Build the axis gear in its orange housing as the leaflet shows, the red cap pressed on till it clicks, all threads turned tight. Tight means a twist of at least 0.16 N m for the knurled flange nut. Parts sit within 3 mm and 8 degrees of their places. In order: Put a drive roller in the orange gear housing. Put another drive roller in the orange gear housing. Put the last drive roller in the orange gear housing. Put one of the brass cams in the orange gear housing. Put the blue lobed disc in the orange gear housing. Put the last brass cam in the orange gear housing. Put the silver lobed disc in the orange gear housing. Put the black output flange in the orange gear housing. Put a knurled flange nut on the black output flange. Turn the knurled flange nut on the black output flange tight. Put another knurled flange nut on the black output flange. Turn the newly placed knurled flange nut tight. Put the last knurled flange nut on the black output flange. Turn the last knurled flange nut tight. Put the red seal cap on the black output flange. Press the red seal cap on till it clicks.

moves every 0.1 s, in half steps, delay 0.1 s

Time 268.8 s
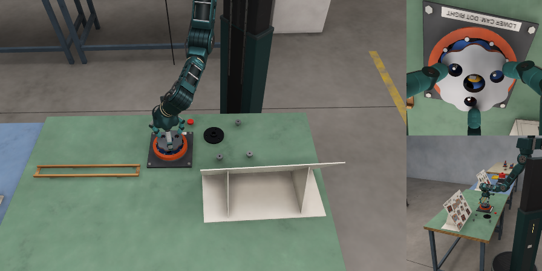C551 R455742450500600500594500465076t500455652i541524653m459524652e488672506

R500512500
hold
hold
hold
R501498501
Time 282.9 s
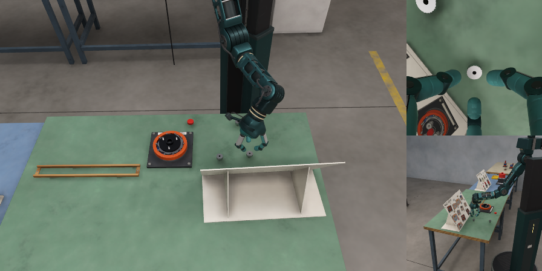C551 R532744440500600500582500557039t500472652i524514651m476514652e518670507

hold
R497500500500500500500
hold
R500500500
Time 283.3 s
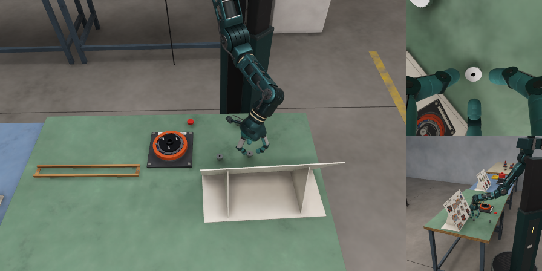C551 R532747440500600500582500557042t500470653i525515652m475515652e518670506

R500502500
R499514499
R499528499
R499532499
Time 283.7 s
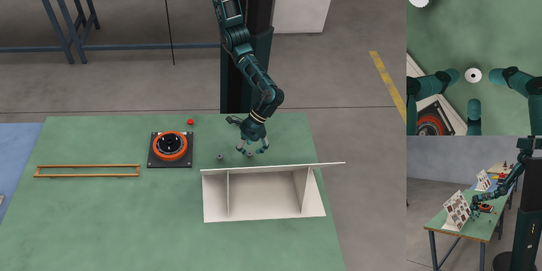C551 R532748440500600500582500557042t500470653i525515652m475515652e519669506

R500532497
R501528499
R500522500
hold
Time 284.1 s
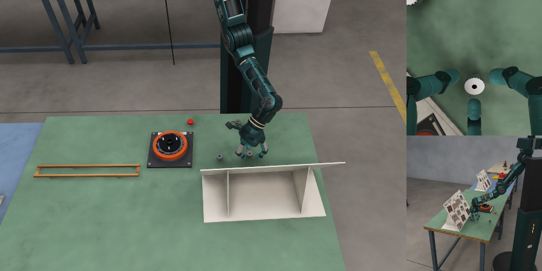C551 R532755439500600500582500557042t500470653i525515652m475515652e520666501

R500502500
R500500500
hold
Rt500503500i498499500m502499500
Rt500505500i496498500m504498500
